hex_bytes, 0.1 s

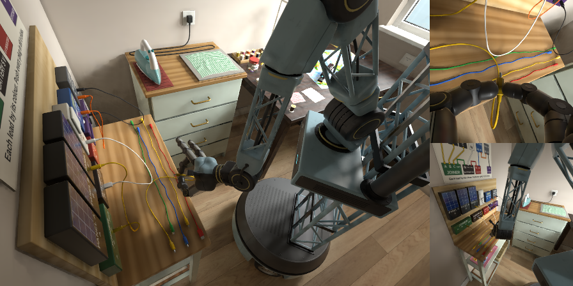R -62 673 426, -74 59 32, -1 -48 88, 4, tips 0 -17 158, 30 124 158, 0 11 161, -30 126 155. Base. Camera 1519, 8 75 66, 99 -10 0

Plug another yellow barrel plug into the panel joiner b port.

85E70776C88D864765FFF800800800800800800800800800800800800800800800
